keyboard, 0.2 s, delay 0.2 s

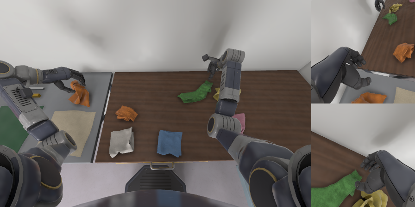R 330 556 566, -2 100 0, 20 1 98, 42, tips 15 18 124, 21 75 125, 4 75 125, -12 76 122, -28 78 109. L -371 469 391, 19 97 15, -75 25 -61, 40, tips 15 -19 125, 21 -74 126, 4 -75 125, -12 -75 122, -28 -77 109. Base. Head 0 57. Camera 1471, 0 84 54, 100 0 0

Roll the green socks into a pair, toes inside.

R> a11 r9 s11 i1 q7 x1 L> x1
